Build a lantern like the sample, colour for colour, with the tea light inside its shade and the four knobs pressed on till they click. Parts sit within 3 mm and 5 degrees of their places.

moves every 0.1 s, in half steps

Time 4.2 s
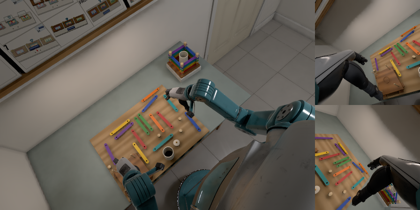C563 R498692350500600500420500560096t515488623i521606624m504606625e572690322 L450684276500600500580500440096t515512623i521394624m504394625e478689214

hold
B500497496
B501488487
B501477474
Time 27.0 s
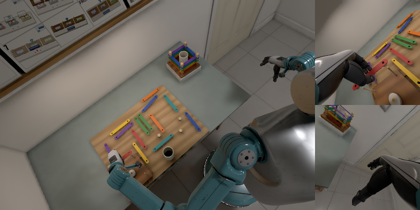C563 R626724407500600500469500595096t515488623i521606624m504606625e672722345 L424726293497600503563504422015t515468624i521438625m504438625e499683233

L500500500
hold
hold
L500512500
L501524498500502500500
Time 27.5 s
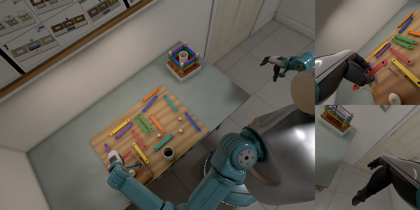C563 R626724407500600500469500595096t515488623i521606624m504606625e672722345 L424727293497600503563504423015t515468624i521438625m504438625e499684233

L499524497
L500518500
L500516500
L500516500
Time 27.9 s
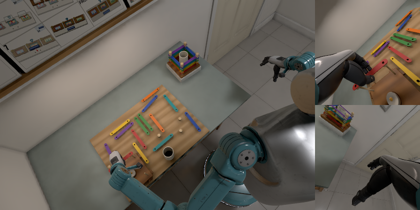C563 R626724407500600500469500595096t515488623i521606624m504606625e672722345 L424731293497600503563504422015t515468624i521438625m504438625e500685234

L500510500e499496497
hold
hold
hold
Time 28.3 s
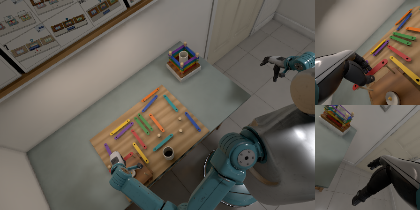C563 R626724407500600500469500595096t515488623i521606624m504606625e672722345 L424733293497600503563504422015t515468624i521438625m504438625e499685233

L500516500
L500536500
L500556500
L500568500
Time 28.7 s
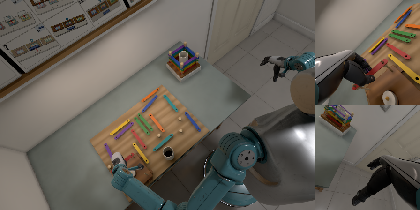C563 R626724407500600500469500595096t515488623i521606624m504606625e672722345 L424740293497600503563504422015t515468624i521438625m504438625e500687235

L500570500
L500564500
L500546500
L500526500
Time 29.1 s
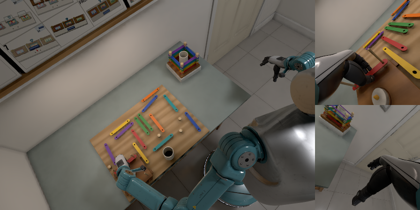C563 R626724407500600500469500595096t515488623i521606624m504606625e672722345 L424753293497600503563504422015t515468624i521438625m504438625e500692238

L501512498
hold
hold
hold
Lt500498500i500501500m500501500
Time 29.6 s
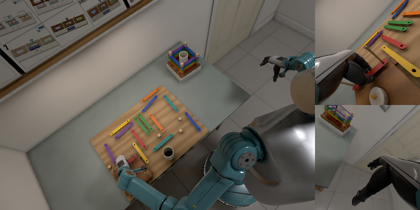C563 R626724407500600500469500595096t515488623i521606624m504606625e672722345 L424754293497600503563504422015t515468624i521438625m504438625e501693239

Lt500501500i500501500m500501500
L500486500i500499500m500499500
L501466503500498500500t500502500i500498500m500498500
L501440506500494500500t500502500i500497500m500497500
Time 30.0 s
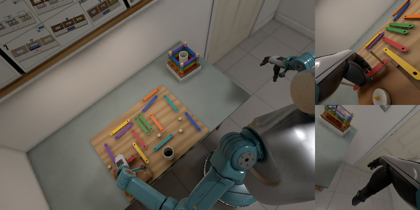C563 R626724407500600500469500595096t515488623i521606624m504606625e672722345 L424750293497600503563504423019t515470624i521437626m504437625e501692238

L503422509500490500500t500502500i500497500m500497500
L504418519500478500500t500502500
L508424529500468500500i500498500
L509440534500464500500m500499500
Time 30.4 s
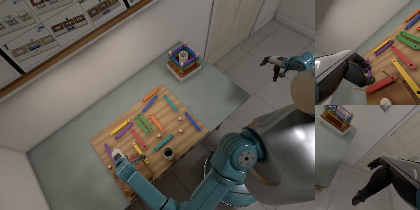C563 R626724407500600500469500595096t515488623i521606624m504606625e672722345 L426733298496600502576504435023t515472624i521434626m504434625e501687234

L511460535501462498500
L509472534501462498500
L509480534500462500500
L509486534500462500500
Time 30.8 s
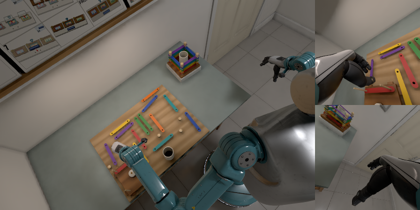C563 R626724407500600500469500595096t515488623i521606624m504606625e672722345 L427727305496600501591504460024t515472624i521433626m504434625e498689238

L511492535500464500500
L511498535500464500500e475504531
L508502536500462500500e473502535
L509506534501462498500e471504541
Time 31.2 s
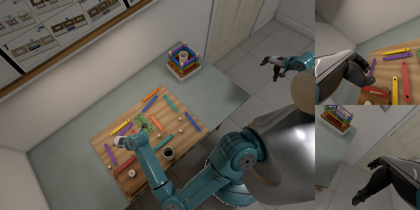C563 R626723407500600500469500595096t515488623i521606624m504606625e672722345 L429727313496600500599504487024t515472624i521433626m504434625e493691245

L511510535501462498500
L511514535500464500500
L509516534500464500500
L509520534500462500500
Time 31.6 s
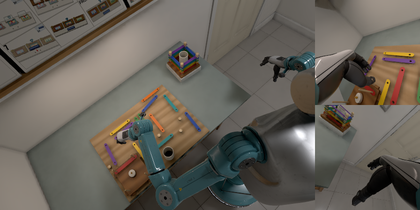C563 R626724407500600500469500595096t515488623i521606624m504606625e672722345 L432730320496600499599504515024t515472624i521433626m504434625e487692255

L509524534500462500500
L509528534500464500500
L509536534501464498500
L509544534500462500500
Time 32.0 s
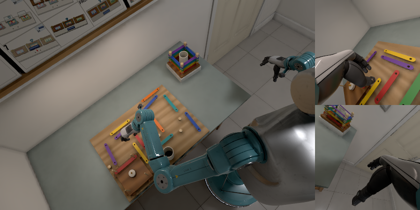C563 R626724407500600500469500595096t515488623i521606624m504606625e672722345 L433737327497600498591504542024t515472624i521433626m504434625e485697269

L509552534500464500500
L508562532500470500500
L508568524500476500500
L506556513502486501500
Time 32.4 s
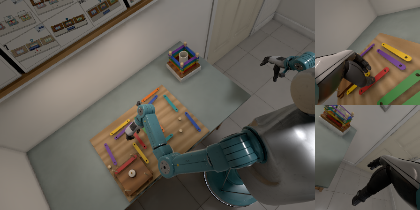C563 R626724407500600500469500595096t515488623i521606624m504606625e672722345 L435750333497600497580504560024t515472624i521433626m504434625e488704283

L502540504502494501500e507508512
L500522500
hold
hold
hold
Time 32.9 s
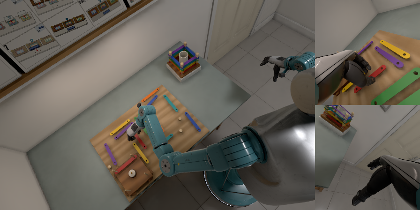C563 R626724407500600500469500595096t515488623i521606624m504606625e672722345 L435754333497600498579504562024t515472624i521433626m504434625e489705284

hold
L506516494
L510530488498502499500
L509528489
